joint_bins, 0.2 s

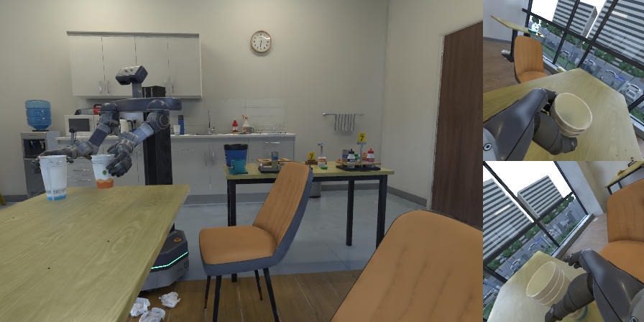R joints -25 59 -36 41 -27 -29 140, 705 234 887, 47 85 -25, 88 -48 0, 96, tips 15 -12 123, 21 106 124, 4 106 125, -13 107 122, -28 104 102. L joints -8 59 65 74 -22 -40 38, 683 498 880, 86 -10 -49, -12 -99 0, 64, tips 16 -9 124, 21 -88 125, 4 -88 126, -12 -85 122, -28 -85 109. Torso joints 440. Base. Camera 1344 1377 1022, -89 -44 -13, -44 90 -1

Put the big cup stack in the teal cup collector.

108 147 133 77 93 146 170 255 128 128 128 128 128 128 128 128 128 128 128 128 128 128 128 128 128 128 128 128 128 128 132 127 130 128 128 126 128 128 128 128 128 128 128 128 128 128 128 128 128 128
